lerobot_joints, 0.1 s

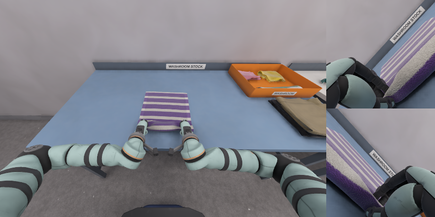R joints 51 43 -65 127 20 -110 119, 499 -95 826, 52 -1 -86, 86 -2 52, 11, tips 13 26 105, 18 50 106, 4 50 106. L joints 57 45 -71 126 21 -108 123, 503 87 826, 52 -1 -85, -85 2 -52, 7, tips 13 -28 105, 17 -48 106, 4 -47 106. Torso joints 179. Base. Head 0 34. Camera 190 0 1295, 69 0 -72, 0 -100 0
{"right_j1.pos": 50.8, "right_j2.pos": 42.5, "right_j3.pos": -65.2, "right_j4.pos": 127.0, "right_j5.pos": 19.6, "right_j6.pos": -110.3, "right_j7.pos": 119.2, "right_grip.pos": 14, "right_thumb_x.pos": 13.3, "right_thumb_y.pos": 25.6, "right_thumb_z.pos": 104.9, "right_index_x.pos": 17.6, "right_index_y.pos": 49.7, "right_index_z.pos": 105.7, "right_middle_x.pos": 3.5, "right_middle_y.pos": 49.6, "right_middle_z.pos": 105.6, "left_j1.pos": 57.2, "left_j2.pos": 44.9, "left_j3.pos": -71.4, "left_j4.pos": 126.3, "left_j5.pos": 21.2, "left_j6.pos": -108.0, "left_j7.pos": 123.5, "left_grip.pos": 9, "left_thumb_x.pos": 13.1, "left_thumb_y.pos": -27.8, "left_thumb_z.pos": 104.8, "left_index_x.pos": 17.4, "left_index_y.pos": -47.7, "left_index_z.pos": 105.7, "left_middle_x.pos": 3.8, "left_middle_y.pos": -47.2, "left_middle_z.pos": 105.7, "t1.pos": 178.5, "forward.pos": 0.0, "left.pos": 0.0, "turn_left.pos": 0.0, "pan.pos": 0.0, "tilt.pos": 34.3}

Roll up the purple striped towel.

{"right_j1.pos": 50.8, "right_j2.pos": 42.5, "right_j3.pos": -65.2, "right_j4.pos": 126.9, "right_j5.pos": 19.6, "right_j6.pos": -110.3, "right_j7.pos": 119.1, "right_grip.pos": 0, "right_thumb_x.pos": 13.2, "right_thumb_y.pos": 29.0, "right_thumb_z.pos": 104.1, "right_index_x.pos": 17.3, "right_index_y.pos": 48.3, "right_index_z.pos": 104.9, "right_middle_x.pos": 3.6, "right_middle_y.pos": 48.3, "right_middle_z.pos": 105.1, "left_j1.pos": 57.2, "left_j2.pos": 44.9, "left_j3.pos": -71.4, "left_j4.pos": 126.3, "left_j5.pos": 21.3, "left_j6.pos": -108.0, "left_j7.pos": 123.5, "left_grip.pos": 5, "left_thumb_x.pos": 13.1, "left_thumb_y.pos": -29.8, "left_thumb_z.pos": 104.7, "left_index_x.pos": 17.4, "left_index_y.pos": -46.6, "left_index_z.pos": 104.7, "left_middle_x.pos": 3.8, "left_middle_y.pos": -45.2, "left_middle_z.pos": 105.7, "t1.pos": 178.5, "forward.pos": 0.2, "left.pos": 0.0, "turn_left.pos": 0.0, "pan.pos": 0.0, "tilt.pos": 34.2}
